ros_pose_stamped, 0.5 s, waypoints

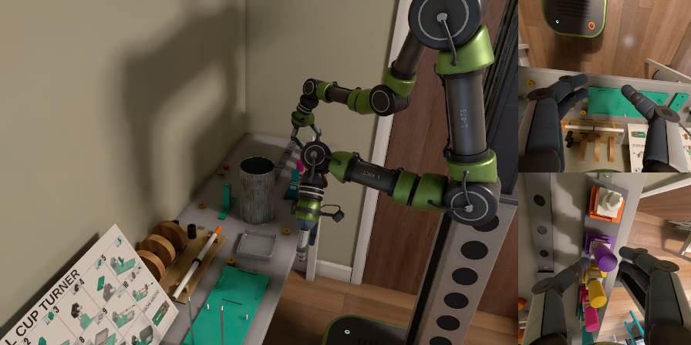R 432 -466 904, -25 -8 -97, -93 -27 26, 41, tips 0 -29 145, 12 28 147, -12 28 147. L 293 250 993, 0 0 -100, 0 100 0, 47, tips 0 33 145, 12 -31 147, -12 -31 147. Base. Camera 157 1104 1751, 25 -81 -53, -95 -30 2
right_pose: {position: {x: 0.4321, y: -0.4660, z: 0.9035}, orientation: {x: 0.793, y: -0.595, z: -0.075, w: 0.108}}
right_gripper: {position: 0.0405}
right_thumb: {thumb_x: 0.0000, thumb_y: -0.0295, thumb_z: 0.1452}
right_index: {index_x: 0.0115, index_y: 0.0284, index_z: 0.1467}
right_middle: {middle_x: -0.0115, middle_y: 0.0280, middle_z: 0.1470}
left_pose: {position: {x: 0.2930, y: 0.2498, z: 0.9928}, orientation: {x: -0.002, y: 1.000, z: 0.001, w: 0.001}}
left_gripper: {position: 0.0473}
left_thumb: {thumb_x: 0.0000, thumb_y: 0.0329, thumb_z: 0.1453}
left_index: {index_x: 0.0115, index_y: -0.0315, index_z: 0.1466}
left_middle: {middle_x: -0.0115, middle_y: -0.0315, middle_z: 0.1466}
base: {forward: 0.0000, left: 0.0000, turn_left: 0.000}

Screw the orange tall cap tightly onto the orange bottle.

right_pose: {position: {x: 0.4390, y: -0.4397, z: 0.9371}, orientation: {x: 0.880, y: -0.437, z: 0.000, w: 0.187}}
right_gripper: {position: 0.0411}
right_thumb: {thumb_x: 0.0000, thumb_y: -0.0292, thumb_z: 0.1460}
right_index: {index_x: 0.0115, index_y: 0.0293, index_z: 0.1466}
right_middle: {middle_x: -0.0115, middle_y: 0.0281, middle_z: 0.1469}
left_pose: {position: {x: 0.2927, y: 0.2498, z: 0.9929}, orientation: {x: -0.002, y: 1.000, z: 0.001, w: 0.001}}
left_gripper: {position: 0.0474}
left_thumb: {thumb_x: 0.0000, thumb_y: 0.0331, thumb_z: 0.1454}
left_index: {index_x: 0.0115, index_y: -0.0321, index_z: 0.1462}
left_middle: {middle_x: -0.0115, middle_y: -0.0321, middle_z: 0.1462}
